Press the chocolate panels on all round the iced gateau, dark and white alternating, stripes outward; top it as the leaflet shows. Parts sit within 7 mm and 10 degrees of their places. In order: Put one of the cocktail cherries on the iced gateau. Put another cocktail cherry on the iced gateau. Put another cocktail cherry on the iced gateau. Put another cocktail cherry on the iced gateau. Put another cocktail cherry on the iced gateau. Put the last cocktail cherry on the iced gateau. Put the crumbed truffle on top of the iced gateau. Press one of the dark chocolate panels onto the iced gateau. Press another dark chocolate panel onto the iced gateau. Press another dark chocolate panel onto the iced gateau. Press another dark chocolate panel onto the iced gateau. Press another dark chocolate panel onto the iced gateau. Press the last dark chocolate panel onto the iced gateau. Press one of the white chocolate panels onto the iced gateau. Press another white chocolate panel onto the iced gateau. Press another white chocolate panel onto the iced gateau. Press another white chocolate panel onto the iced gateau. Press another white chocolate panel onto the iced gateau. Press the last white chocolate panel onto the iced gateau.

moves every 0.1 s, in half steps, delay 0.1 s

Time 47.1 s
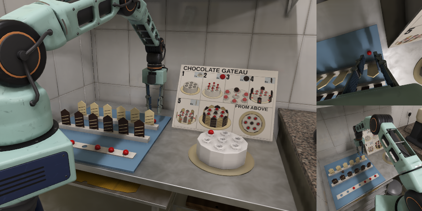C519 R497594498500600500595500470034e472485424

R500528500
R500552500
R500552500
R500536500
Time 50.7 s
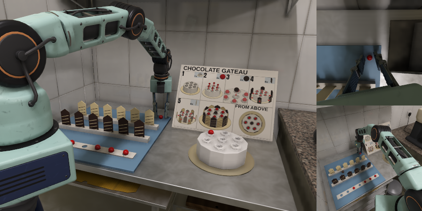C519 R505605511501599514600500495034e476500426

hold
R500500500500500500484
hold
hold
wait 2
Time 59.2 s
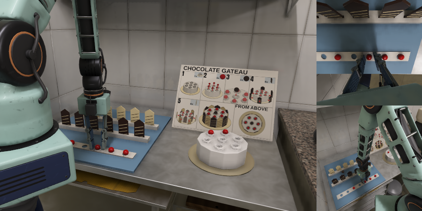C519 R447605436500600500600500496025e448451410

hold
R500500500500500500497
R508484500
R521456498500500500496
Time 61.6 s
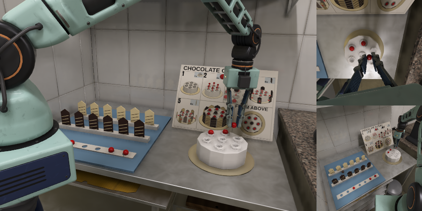C519 R568580432499600500600501496019e506473383

R504500501
hold
hold
hold
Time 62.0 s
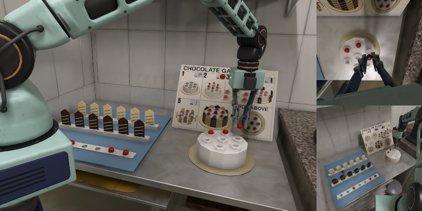C519 R571580433500600500600500496019e507475383

R500520500
R500540500
R500546500
R500540500
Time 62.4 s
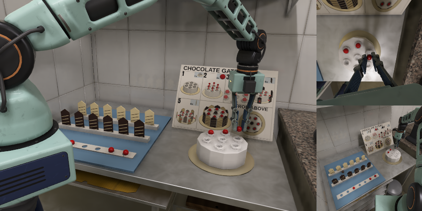C519 R571585433500600500600500496019e508478384

R500528500
R500520500
hold
hold
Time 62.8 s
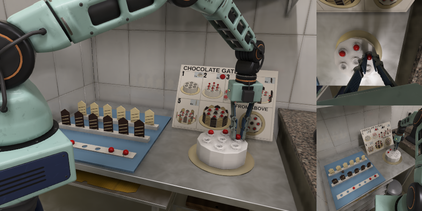C519 R571591433500600500600500496019e509481385

R500500500500500500515
hold
hold
hold
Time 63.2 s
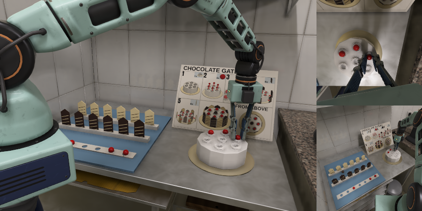C519 R571591433500600500600500496025e509481385

hold
hold
R496468499
R484440501
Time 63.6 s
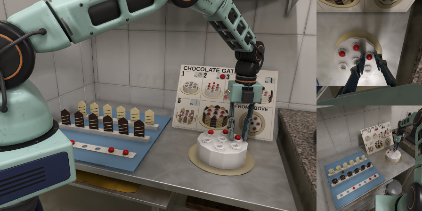C519 R571591433500600500600500496034e509481385

R440446504
R394476508
R373496510
R371502509
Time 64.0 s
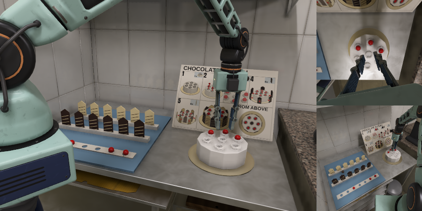C519 R555582434500600500600500496034e502467383

R371508509
R369510509
R367510509
R367510509
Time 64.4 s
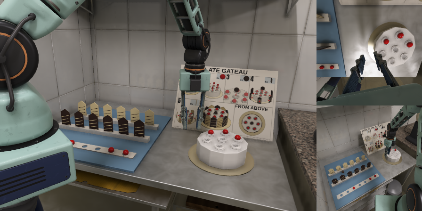C519 R527584436501600500600499496034e489454385

R371510509
R371510509
R367510511
R369510511
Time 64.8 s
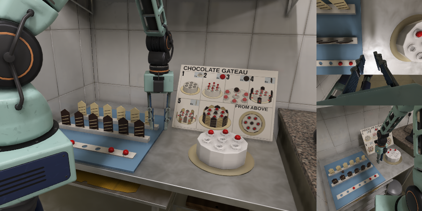C519 R498586438501600500600499496034e476446389

R371510509
R367510509
R369510509
R369510511
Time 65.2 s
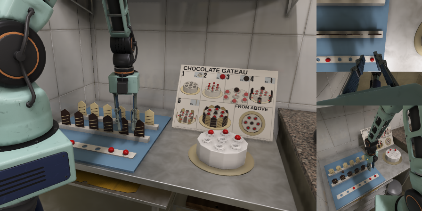C519 R470588440501600500600499496034e462443395

R369510511
R367510509
R370512507
R374516508
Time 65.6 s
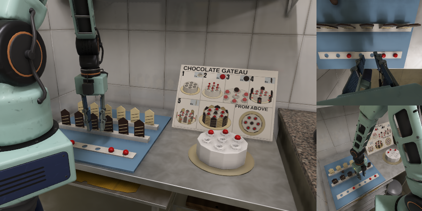C519 R441590442501600500600499496034e446442400

R400520507502500502500
R429522505
R463514502
hold
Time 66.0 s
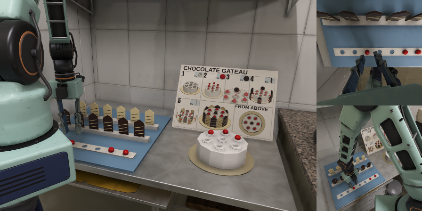C519 R422594443501600500600499496034e433445405

hold
hold
R499528504
R499554506
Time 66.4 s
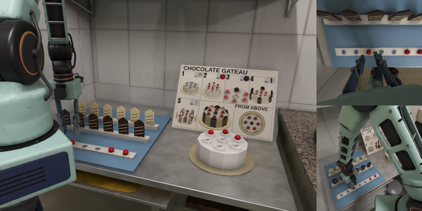C519 R421595443500600500600500496034e432445406

R501556504
R502536502
R500516500
hold
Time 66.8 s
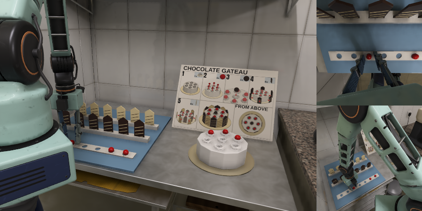C519 R421605444500600500600500496034e430453413

R500500500
hold
R500500500500500500484
hold
hold
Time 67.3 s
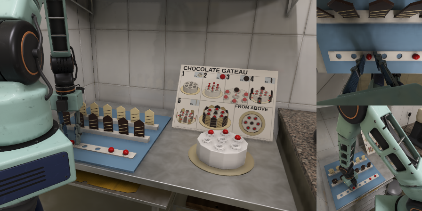C519 R421605444500600500600500496024e430453413

hold
R502496500
R515472499
R531446496500500500497
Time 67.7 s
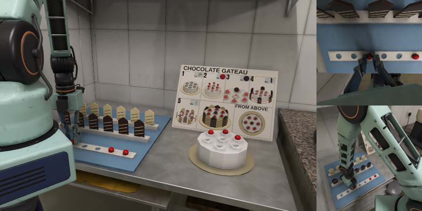C519 R422604444500600500600500496019e430453413

R569442492
R607454488
R626468486
R630476485498500500496
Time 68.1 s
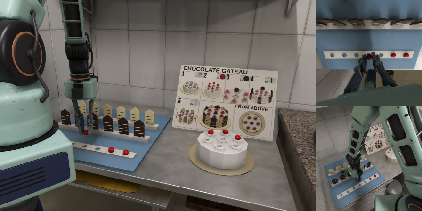C519 R439593442500600501600500496019e441445404

R630480487498500500509
R632480487
R630482485
R632482485
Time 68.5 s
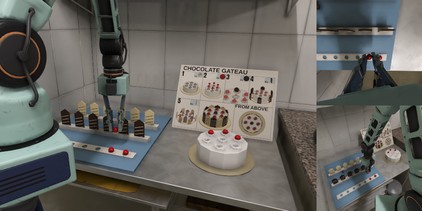C519 R467588439499600500600501496019e459443396

R628482484
R630482485
R628482484
R630482485
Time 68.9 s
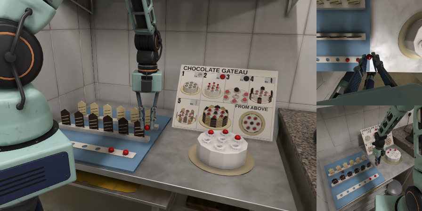C519 R499584435499600500600501496019e476445387

R628482486
R628482486
R628486486
R626490486
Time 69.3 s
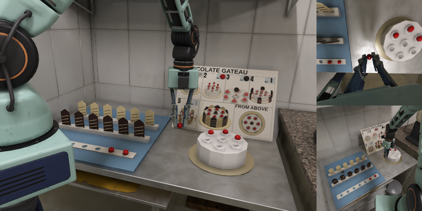C519 R524580432499600500600501496019e485448383

R603498489
R573506491
R540506496
hold
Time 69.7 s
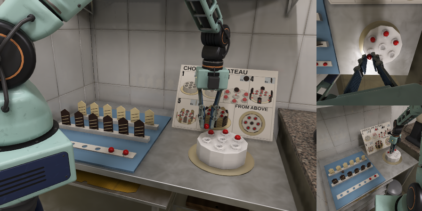C519 R544580430499600500600501496019e495456380

hold
R498500502500500498500
hold
hold
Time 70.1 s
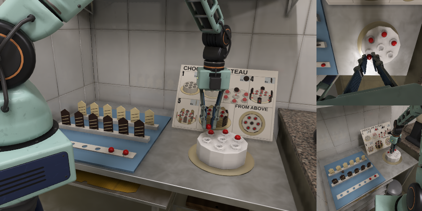C519 R544581430500600500600500496019e495457381

R498520500
R498540498
R500546498
R500538500
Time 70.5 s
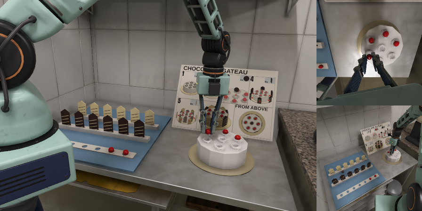C519 R544587430500600500600500496019e497460382

R500528500
R500520500
hold
R500502500
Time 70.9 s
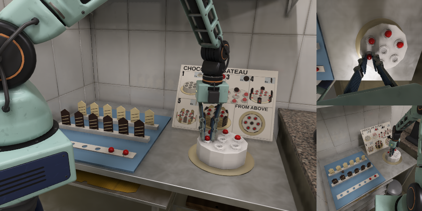C519 R544591430500600500600500496019e499462383

hold
hold
R500500500500500500515
hold
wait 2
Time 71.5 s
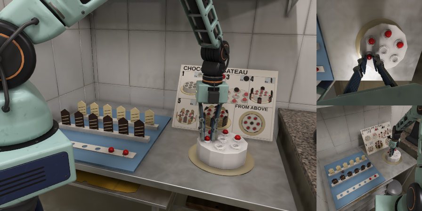C519 R544591430500600500600500496031e499462383

hold
hold
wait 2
R500470500
R490444500
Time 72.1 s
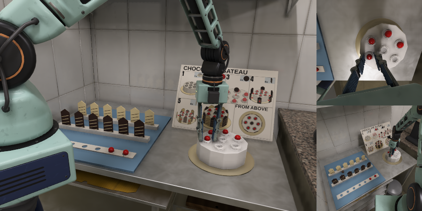C519 R544591430500600500600500496034e499462383

R449452499500504500500
R406478500500508500500
R383496504500510500500
R379506503500512502500
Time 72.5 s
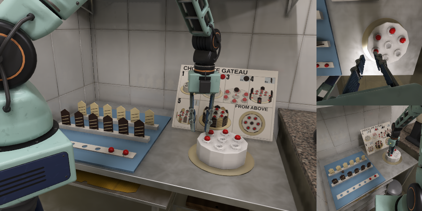C519 R533583430500600501600500493034e491453382

R381514501500512502500
R381516503500512502500
R379514503500510502500
R379516501500510502500
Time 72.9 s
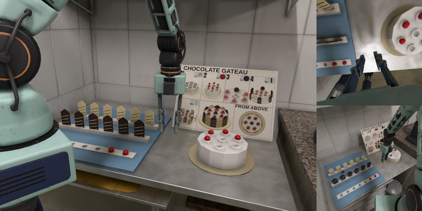C519 R507585431501600501599500484034e478445385

R381516501500510502500
R381516503500510502500
R383518502500510502500
R387522503500510502500
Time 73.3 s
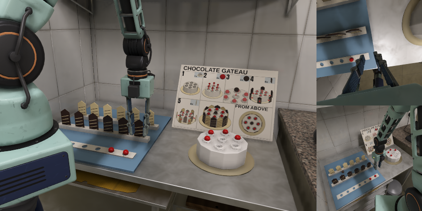C519 R481588431500600500597500477034e466442391

R412524502500508500500
R436524501500506500500
R469514502
R490506500
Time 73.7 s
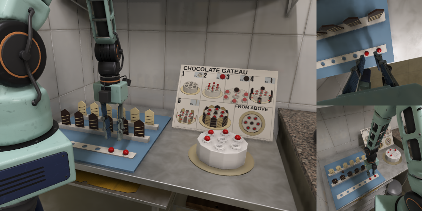C519 R461594431501600500595499470034e454443398

R500500500500500502500
hold
hold
R498522502
